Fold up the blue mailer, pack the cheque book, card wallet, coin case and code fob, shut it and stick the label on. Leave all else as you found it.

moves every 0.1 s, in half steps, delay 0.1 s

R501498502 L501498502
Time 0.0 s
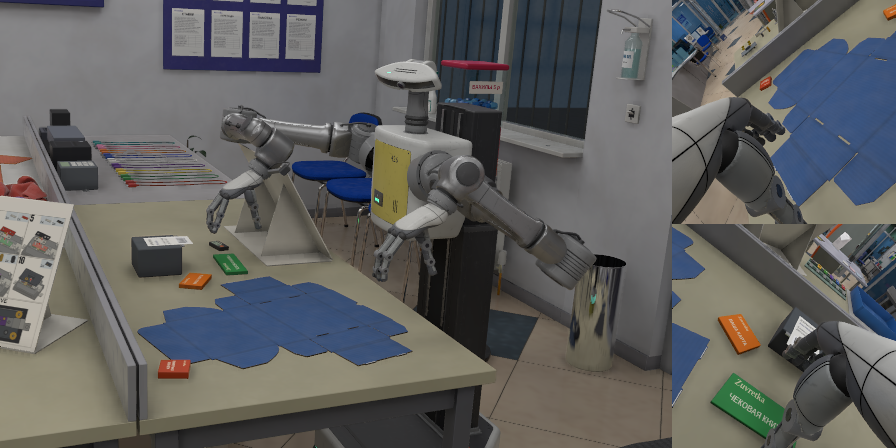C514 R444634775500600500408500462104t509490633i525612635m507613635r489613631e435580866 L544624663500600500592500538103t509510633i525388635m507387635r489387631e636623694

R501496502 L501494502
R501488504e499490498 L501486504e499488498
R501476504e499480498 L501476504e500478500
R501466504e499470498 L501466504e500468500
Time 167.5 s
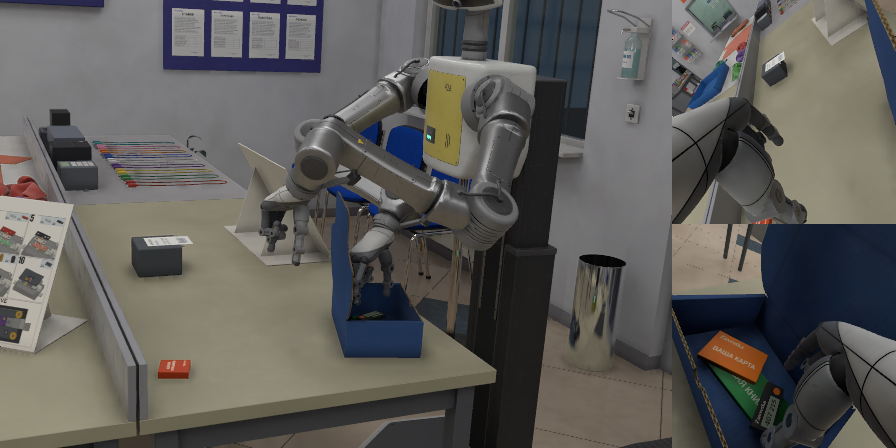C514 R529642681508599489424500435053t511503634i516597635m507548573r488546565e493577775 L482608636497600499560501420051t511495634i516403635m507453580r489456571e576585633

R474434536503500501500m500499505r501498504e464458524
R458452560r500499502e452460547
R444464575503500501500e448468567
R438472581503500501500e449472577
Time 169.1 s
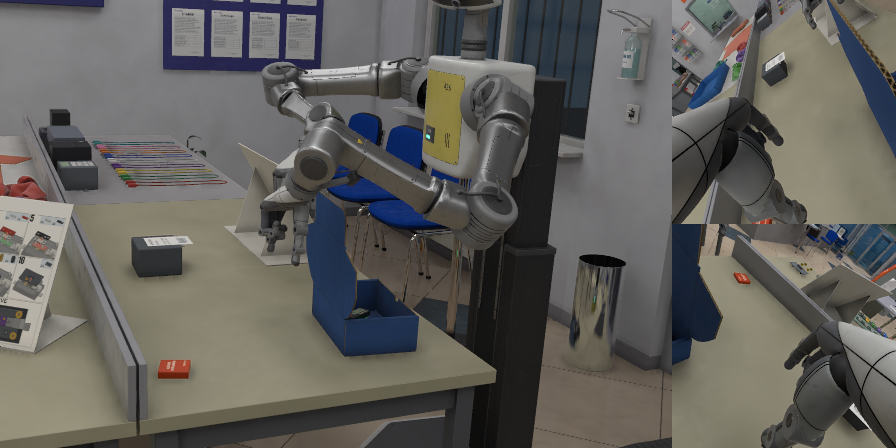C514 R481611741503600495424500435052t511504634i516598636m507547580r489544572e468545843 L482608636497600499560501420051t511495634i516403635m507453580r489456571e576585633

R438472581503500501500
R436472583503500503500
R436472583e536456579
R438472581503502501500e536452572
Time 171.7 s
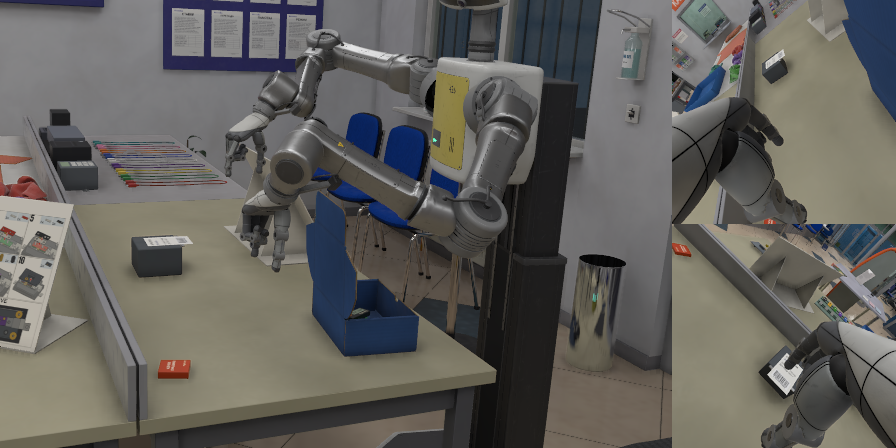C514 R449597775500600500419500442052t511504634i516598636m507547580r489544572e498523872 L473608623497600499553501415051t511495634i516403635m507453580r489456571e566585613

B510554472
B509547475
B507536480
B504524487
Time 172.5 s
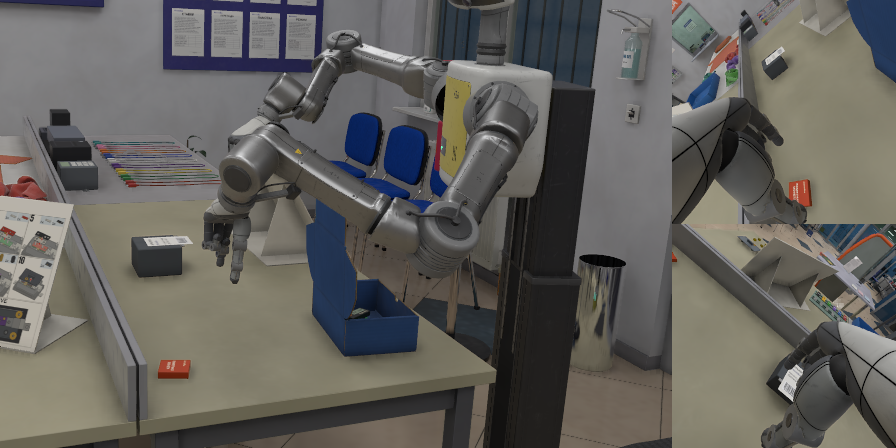C514 R451597762500600500413500451052t511504634i516598636m507547580r489544572e512523853 L458608608497600500544501410051t511495634i516403635m507453580r489456571e551585588

hold
hold
hold
hold
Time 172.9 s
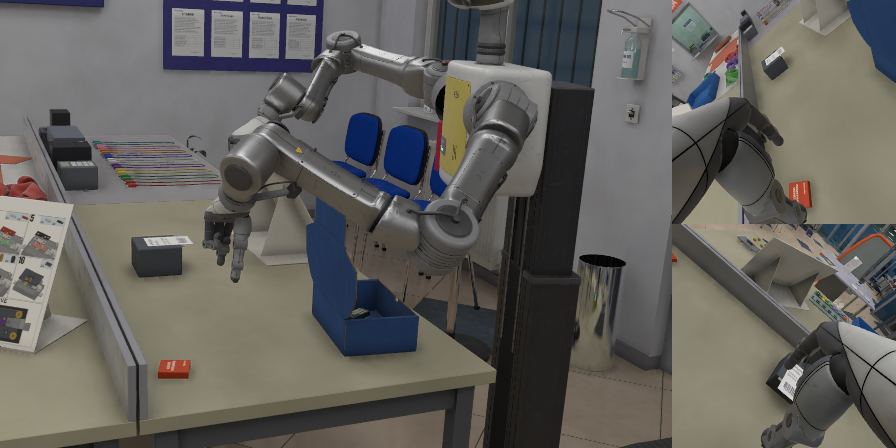C514 R451597762500600500413500451052t511504634i516598636m507547580r489544572e511523853 L459608608497600500544501410051t511495634i516403635m507453580r489456571e551585588

hold
hold
L490518503499504504500
L476542504498510507500
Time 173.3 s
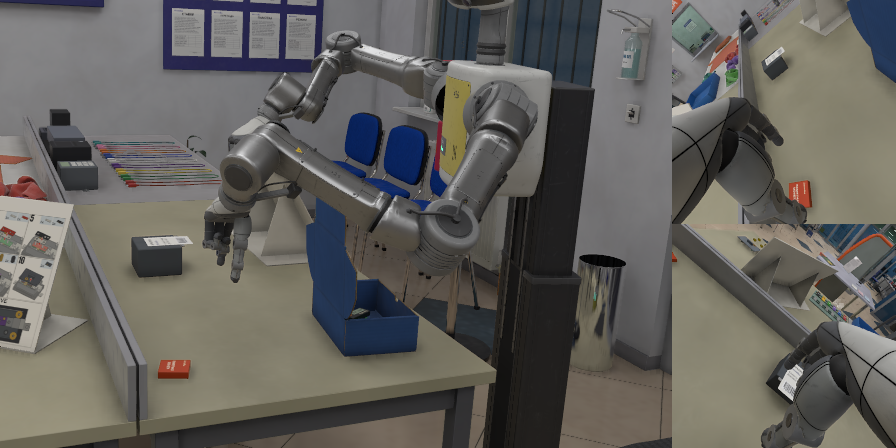C514 R451597762500600500413500451052t511504634i516598636m507547580r489544572e511523853 L459608608497600499544501410051t511495634i516403635m507453580r489456571e551585588

L465560507497514511500
L457572510496516514500
L454578508496518514500
L454578508497518516500
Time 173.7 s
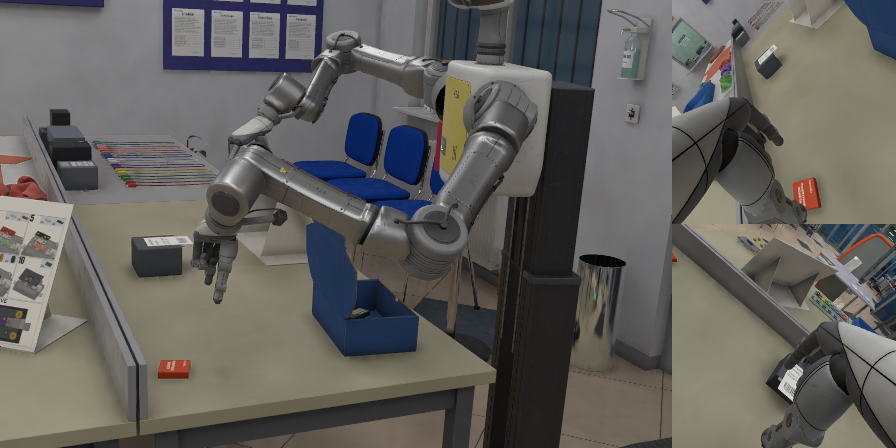C514 R451597762500600500413500451052t511504634i516598636m507547580r489544572e511523853 L451621609489599499535503406051t511495634i516403635m507453580r489456571e546589593

L454576508495518516500
L456576508495518516500
L460576507496516514500
L468572504495512512500
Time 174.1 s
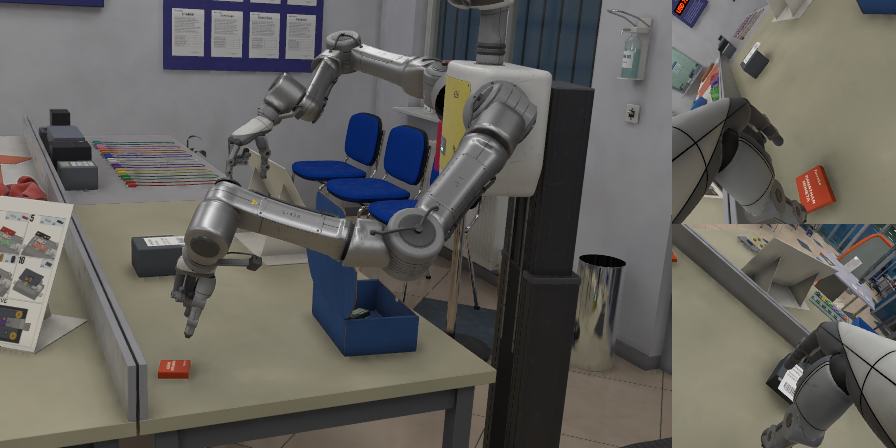C514 R451597762500600500413500451052t511504634i516598636m507547580r489544572e511523853 L441636611480598499523503403051t511495634i516403635m507453580r489456571e538592601

L482558504496508508500
L494540502
L501520502
L504504501
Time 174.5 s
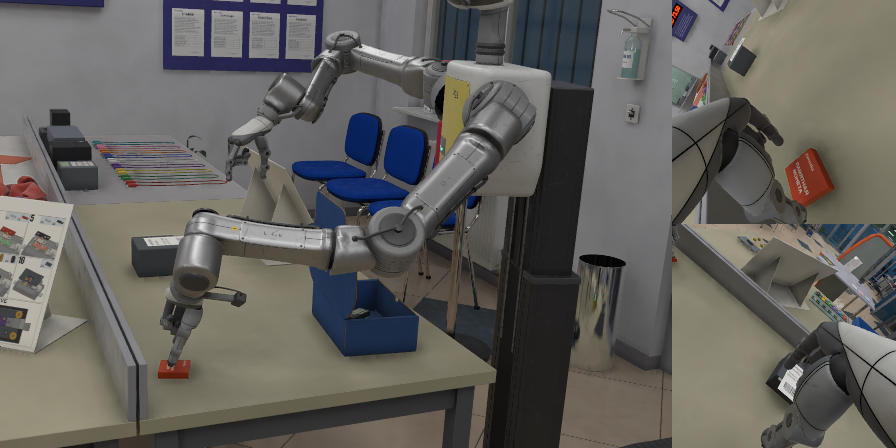C514 R451597762500600500413500451052t511504634i516598636m507547580r489544572e511523853 L434651611474596499514503401051t511495634i516403635m507453580r489456571e532593607

L504498501
hold
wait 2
L502498499
hold
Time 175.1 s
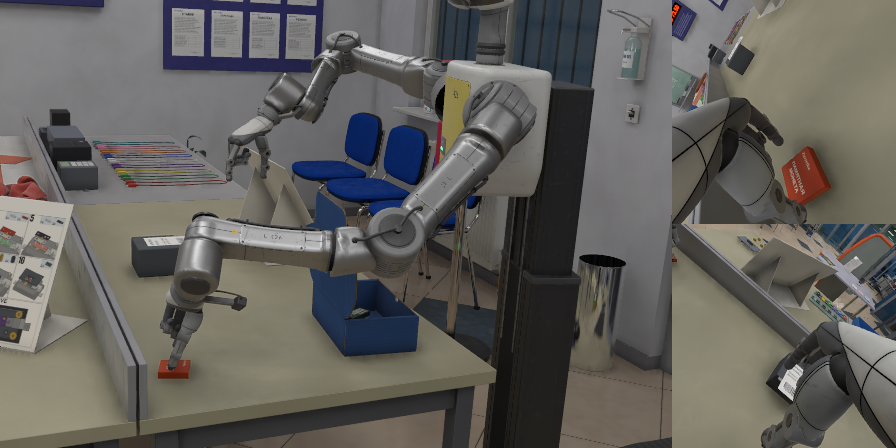C514 R451597762500600500413500451052t511504634i516598636m507547580r489544572e511523853 L435652611473596498515502401051t511495634i516403635m507453580r489456571e532593607

hold
hold
L504498499501502504500
L506498498499504504500
hold
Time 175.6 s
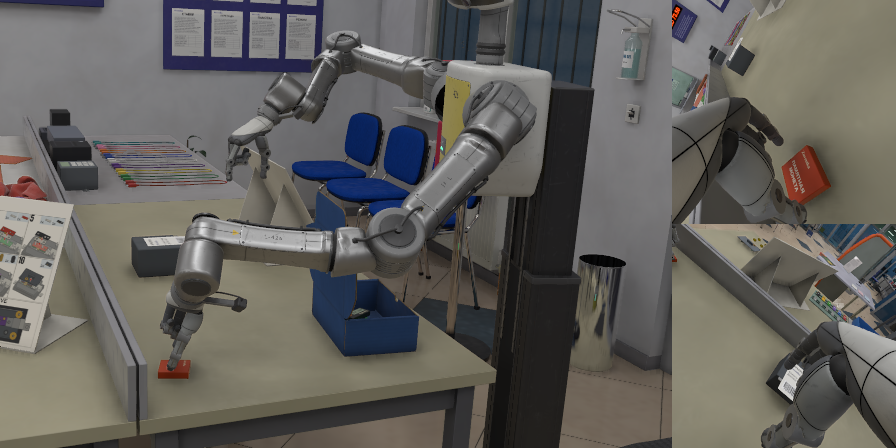C514 R451597762500600500413500451052t511504634i516598636m507547580r489544572e511523853 L435652611472596499514503401051t511495634i516403635m507453580r489456571e532594607

L504496501
hold
hold
L503524501501502502500i500502500
L502544499t500497500i500505500
